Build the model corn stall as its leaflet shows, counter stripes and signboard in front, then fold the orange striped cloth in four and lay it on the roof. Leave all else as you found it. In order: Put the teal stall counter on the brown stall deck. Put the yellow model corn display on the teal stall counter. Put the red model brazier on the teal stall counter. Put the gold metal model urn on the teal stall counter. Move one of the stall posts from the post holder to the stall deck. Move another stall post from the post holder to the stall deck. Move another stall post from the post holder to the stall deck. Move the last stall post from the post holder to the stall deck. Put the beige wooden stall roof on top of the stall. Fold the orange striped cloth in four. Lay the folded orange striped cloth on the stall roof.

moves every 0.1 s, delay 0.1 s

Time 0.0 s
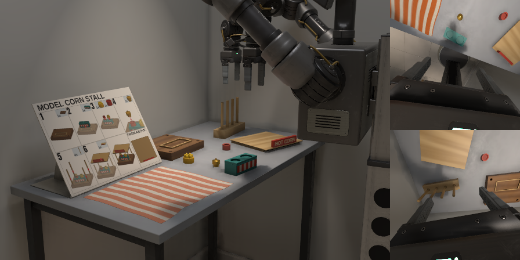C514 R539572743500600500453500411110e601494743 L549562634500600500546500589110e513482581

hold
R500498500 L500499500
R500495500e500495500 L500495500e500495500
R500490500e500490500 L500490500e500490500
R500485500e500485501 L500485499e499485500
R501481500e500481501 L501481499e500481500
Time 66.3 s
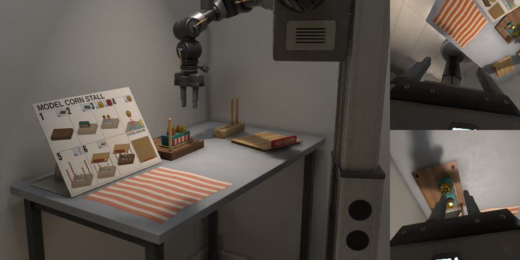C514 R497591701500600500583500444039e536492732 L508501580500600500516500599110e491421519

R532497549
R532498550e546494515
R532498550
R532498549
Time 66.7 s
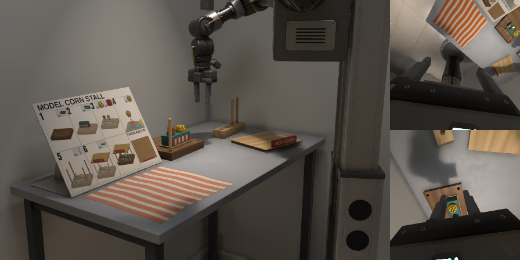C514 R510590722500600500583500444039e556490740 L508501580500600500516500599110e491421519

R532497549
R531497549
R531498549
R532498549
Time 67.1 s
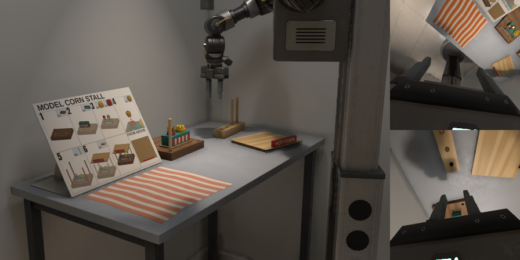C514 R523589742500600500583500444039e574490743 L508501580500600500516500599110e491421519

R532498549
R532497549
R528498544
R524498537
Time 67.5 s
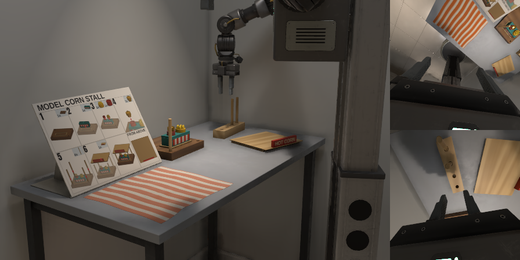C514 R536588762500600500583500444039e585490743 L508501580500600500516500599110e491421519

R517498527
R511499518
R506499510
R504499506
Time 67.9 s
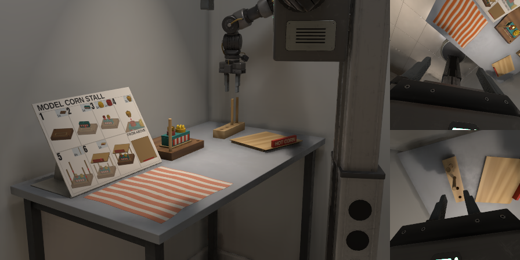C514 R542588773500600500583500444039e588490743 L508501580500600500516500599110e491421519

R502500503
hold
hold
hold
R500514500
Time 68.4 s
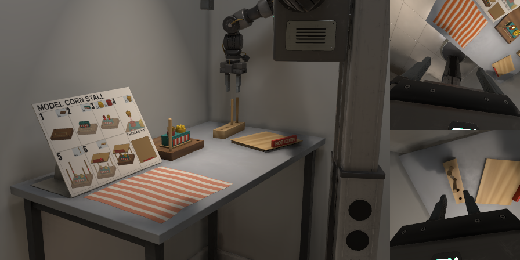C514 R543588774500600500583500444039e588490743 L508501580500600500516500599110e491421519

R500529500
R500539500
R499538500
R500532500
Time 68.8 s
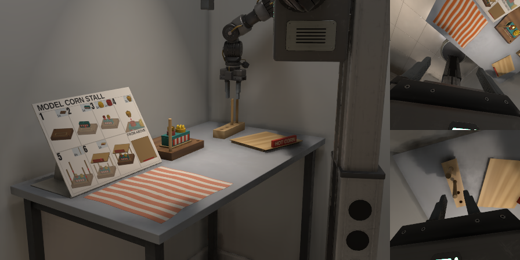C514 R543597774500600500583500444039e583492743 L508501580500600500516500599110e491421519

R501521500
R500512500
R500507499
hold
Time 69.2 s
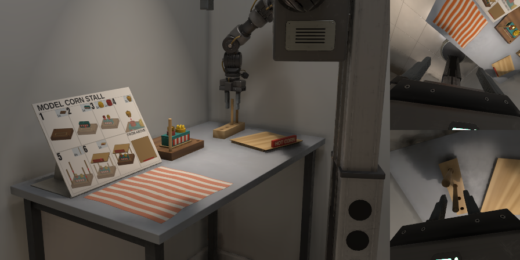C514 R543608774500600500583500444039e577496743 L508501580500600500516500599110e491421519

R500501500
hold
R500500500500500500460
hold
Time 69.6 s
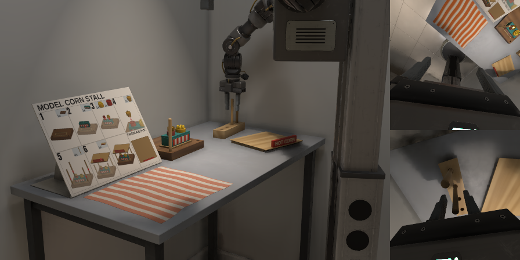C514 R543609774500600500583500444039e577496743 L508501580500600500516500599110e491421519

hold
hold
hold
hold
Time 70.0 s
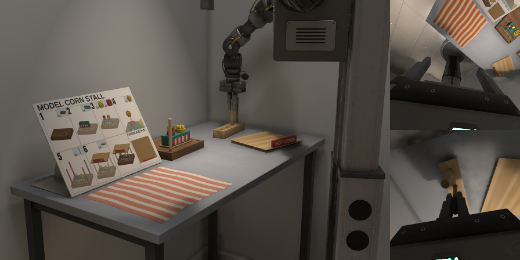C514 R543608774500600500583500444011e577496743 L508501580500600500516500599110e491421519

hold
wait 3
R500488500
R499476499
R495469496
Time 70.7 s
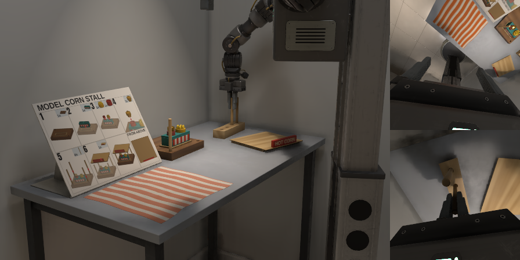C514 R543605774500600500583500444011e578495743 L508501580500600500516500599110e491421519

R487470491
R472480483
R459490475
R452496471e468499499
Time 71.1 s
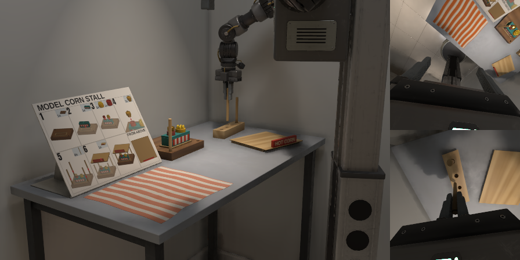C514 R535595769500600500583500444011e581492743 L509501580500600500516500599110e491421519

R451497471
R452497471
R453498471
R453497471
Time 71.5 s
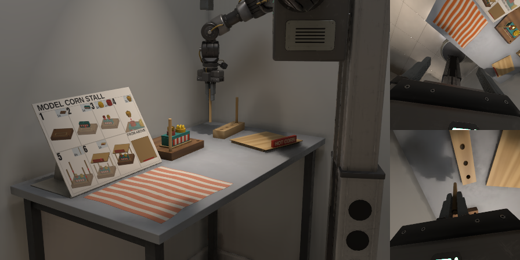C514 R515594757500600500583500444011e567492742 L508501580500600500516500599110e491421519

R453497471
R452497471e459500487
R452497471e456500485
R452497471e457501482
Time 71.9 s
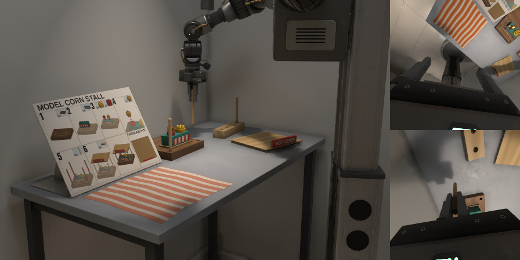C514 R496593745500600500583500444011e550493738 L508501580500600500516500599110e491421519

R454497471e459503480
R461497475e464502481
R468497480
R476498486
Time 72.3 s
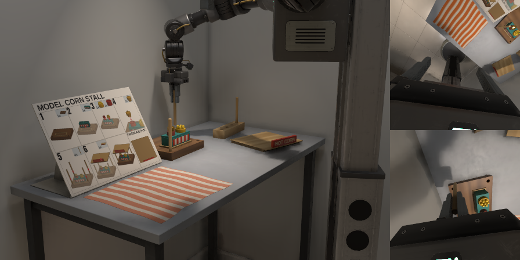C514 R478592734501600500583500444011e533494731 L508501580500600500516500599110e491421519

R484499490
R491499494
R495499497
R497500499
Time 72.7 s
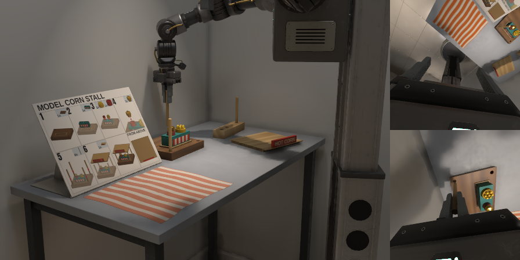C514 R472592731500600500583500444011e526494726 L508501580500600500516500599110e492421519

hold
R500501500
hold
hold
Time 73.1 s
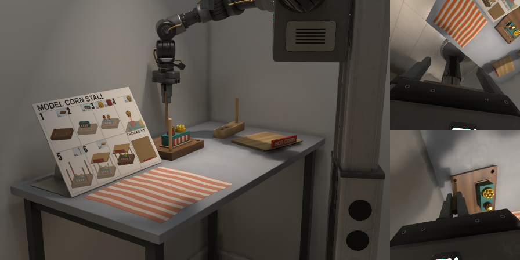C514 R471592731500600500583500444011e525495725 L508501580500600500516500599110e491421519

hold
R501507501
R501515502
R501522501500500501500
R500523500
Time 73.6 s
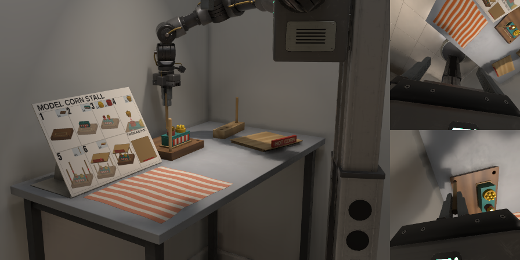C514 R472596731500600500583500444011e525497725 L508501580500600500516500599110e491421519

R500521500
R500517500500500500500
R501513499
R501512500
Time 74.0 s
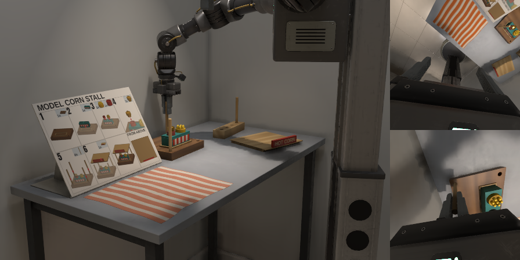C514 R472605731500600500583500444011e524503723 L508501580500600500516500599110e491421519

R500512500
R500511500
hold
R500502500
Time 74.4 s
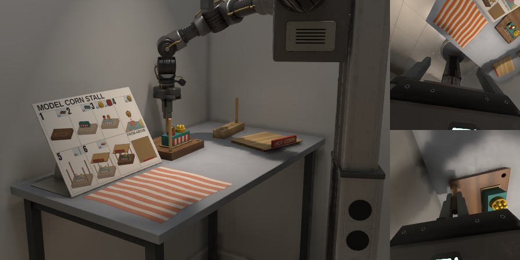C514 R472609731500600500583500444010e523505722 L508501580500600500516500599110e491421519

hold
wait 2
R500501500500500500515
hold
hold
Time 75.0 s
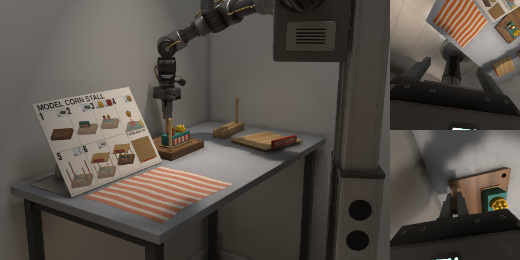C514 R472609731500600500583500444010e523506721 L508501580500600500516500599110e491421519

hold
hold
hold
R500493500
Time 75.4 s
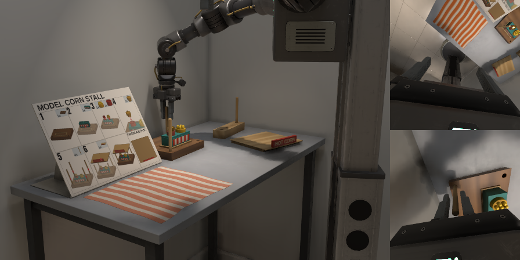C514 R472609731500600500583500444025e523506721 L508501580500600500516500599110e491421519

R500481500
R500469500
R500462500500501500500e507475510
R509467505500504500514e513477513
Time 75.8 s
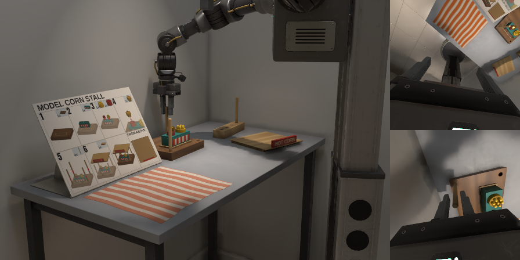C514 R472602731500600500583501444025e524501724 L508501580500600500516500599110e491421519

R523477514500509500500
R536487525499514500500
R544494531499516499500
R547497533499516500500
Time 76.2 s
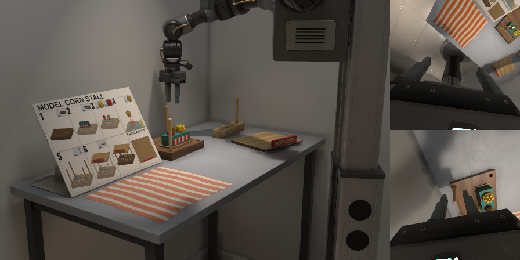C514 R480592736499600500575501434040e534494731 L508501579500600500516500599110e491421519

R549498533500516500500
R548497532500516500500
R547496532500516499500
R548496533500516499500
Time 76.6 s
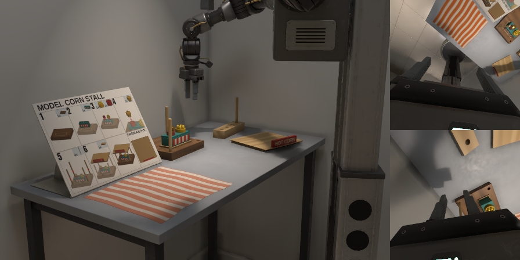C514 R499591750499600500558500419039e552493739 L508501580500600500516500599110e491421519

R548497533500516500500
R548498533500515500500
R549498533500515500500
R548497533500516500500
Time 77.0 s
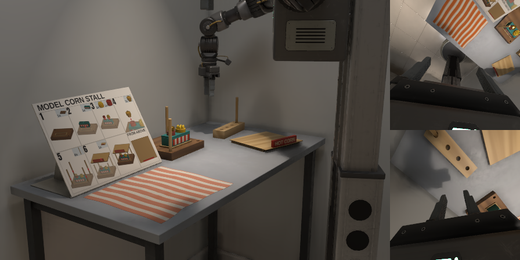C514 R521589765500600500536500407039e573492743 L508501580500600500516500599110e491421519

R547496532500516500500
R545496531500515500500
R540497527500513500500
R530498521500510500500
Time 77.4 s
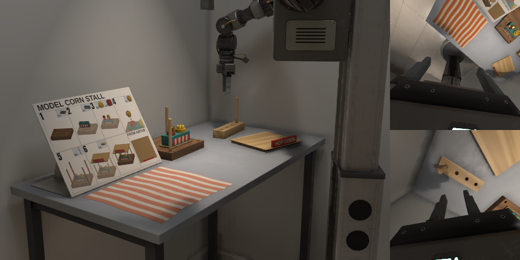C514 R540588778499600500515500401039e583491743 L508501580500600500516500599110e491421519

R521499515500507499500
R513499509500505499500
R508499505
R504500502501501500500
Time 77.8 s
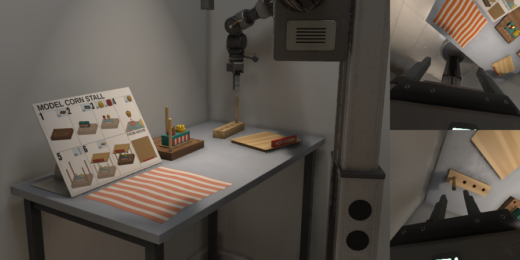C514 R548588784500600499506499400039e585491743 L508501580500600500516500599110e491421519

hold
R501501500
hold
hold
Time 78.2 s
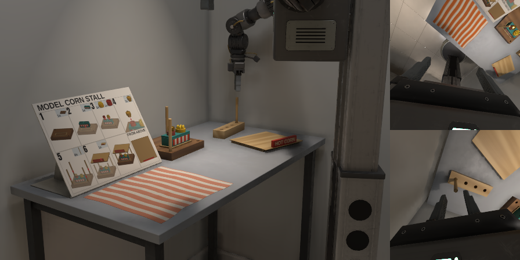C514 R549588785500600500505500400039e586491743 L508501580500600500516500599110e491421519

hold
R500513499
R500527499
R500537499
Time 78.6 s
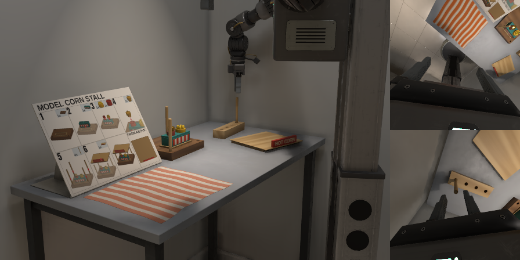C514 R549592784500600500505500400039e585491743 L508501580500600500516500599110e491421519

R500538499
R500531499
R501520500
R500512499e493503499
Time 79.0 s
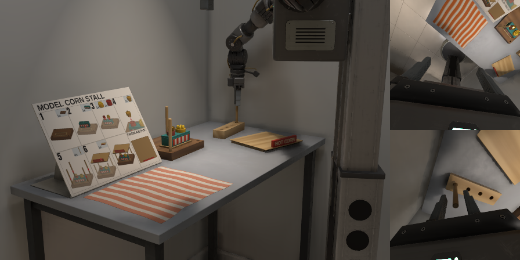C514 R549606784500600500505500400039e577498743 L508501580500600500516500599110e491421519

R501507499
hold
hold
R500500501
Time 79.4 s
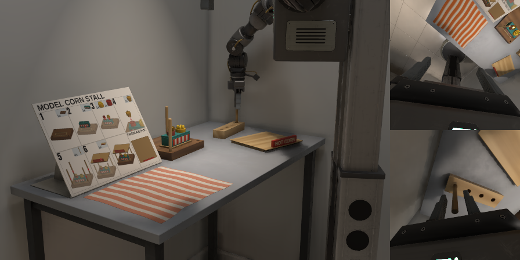C514 R549608784500600500505500400039e576498743 L508501580500600500516500599110e491421519

R500500500500500500460
R500500500
hold
hold
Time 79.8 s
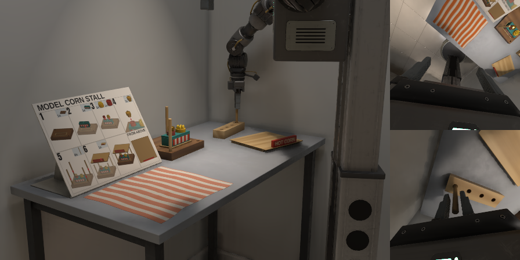C514 R549608784500600500505500400017e576498743 L508501580500600500516500599110e491421519

hold
hold
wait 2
R500487500
R499475498
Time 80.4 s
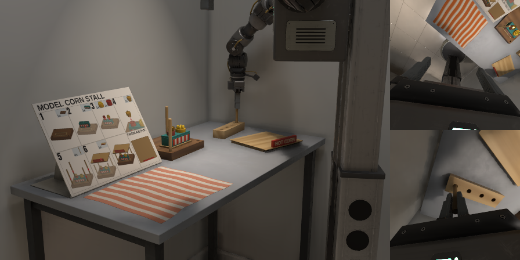C514 R549608784500600500505500400011e576498743 L508501580500600500516500599110e491421519

R496468493499497500500
R492471484499494500500
R482481470500492500500
R474491458500490500500
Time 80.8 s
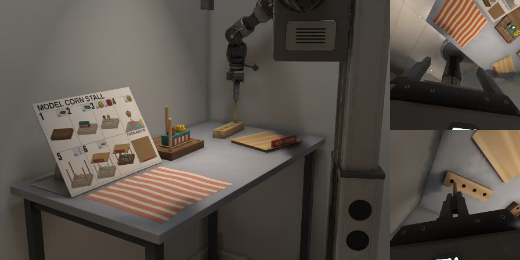C514 R547596780500600500510500401011e582493743 L509501580500600500516500599110e491421519

R470496452500489499500
R469497450499489500500
R469497450499489500500
R470497450499489500500
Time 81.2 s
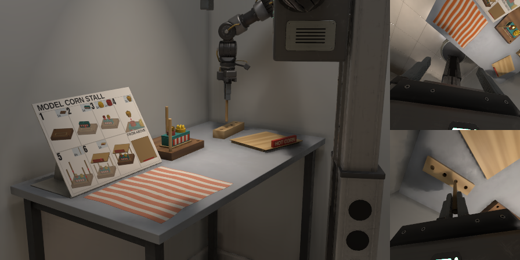C514 R535594760500600500525500403011e584491743 L508501580500600500516500599110e491421519

R470497451500489500500
R470498451500489500500e474499500
R470498451500488500500e469500498
R468497451499488500500
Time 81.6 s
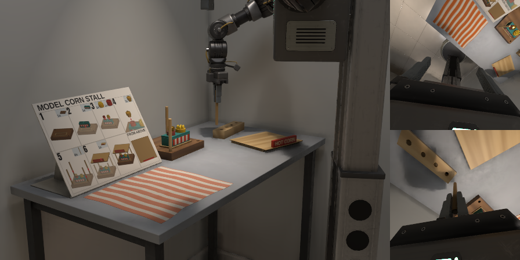C514 R521593738500600501543501410011e572492743 L508501580500600500516500599110e491421519

R470497450499489499500
R470497451500489500500
R474497456500490500500
R478498464500492500500
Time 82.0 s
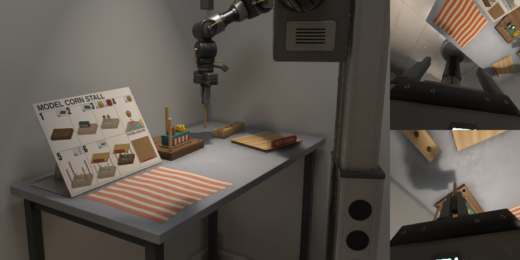C514 R510592720500600500555500416011e560493741 L508501580500600500516500599110e491421519

R484498473499494500500
R489499482499496500500
R494499490500497500500
R497500494500498500500
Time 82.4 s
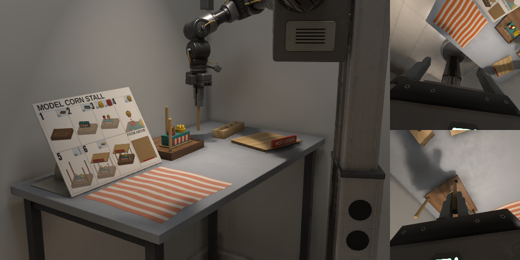C514 R503592710500600500562500421011e549494738 L508501580500600500516500599110e491421519

R499500497
R499501499
hold
hold
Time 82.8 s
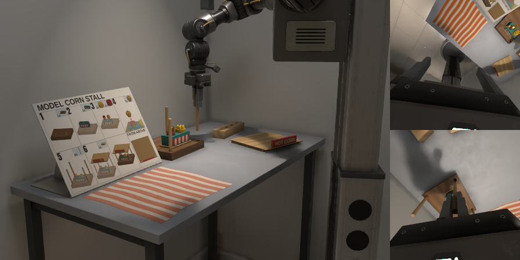C514 R503592709500600500562499422011e548494738 L508501580500600500516500599110e491421519

hold
R502508500e498501499
R502516500500500501500e498503499
R501522500e497508498
R500522500
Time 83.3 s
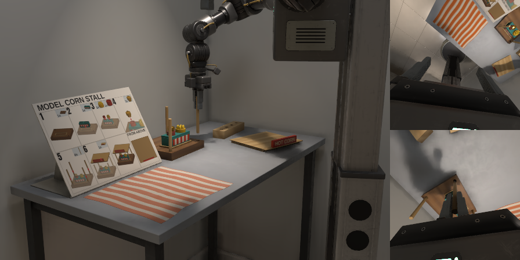C514 R503596709500600500562500422011e547496737 L508501580500600500516500599110e491421519

R500520500
R500517500
R501514500
R500512500
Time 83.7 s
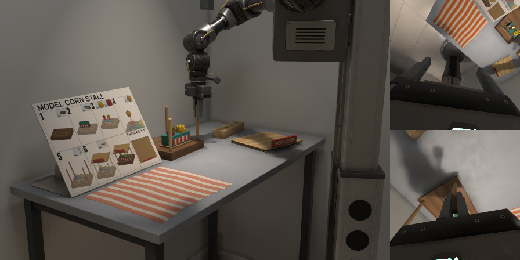C514 R503604709500600500562500422011e546499736 L508501580500600500516500599110e491421519

R500511500
R500510500
R500507500
hold
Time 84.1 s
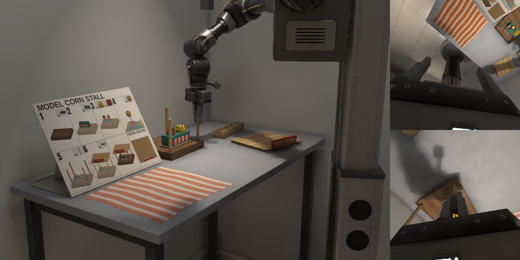C514 R503609709500600500562500422011e545502735 L508501580500600500516500599110e491421519

hold
hold
R500502500500500500500
hold
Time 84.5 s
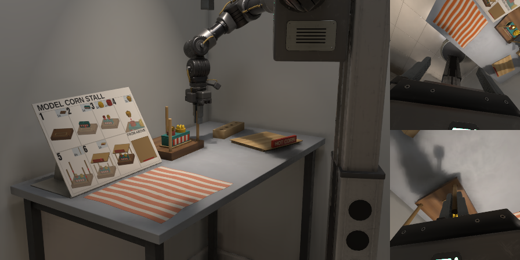C514 R503609709500600500562500422011e545502735 L509501580500600500516500599110e491421519

hold
R501501500500500500515
R501498500
R501488500
R500476500
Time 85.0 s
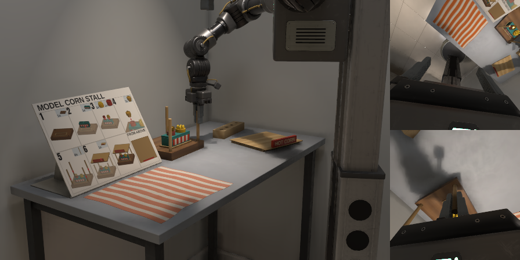C514 R504608709500600500562500422011e545502735 L508501580500600500516500599110e491421519

R500467500
R503465499500500500529
R518476499
R536491499
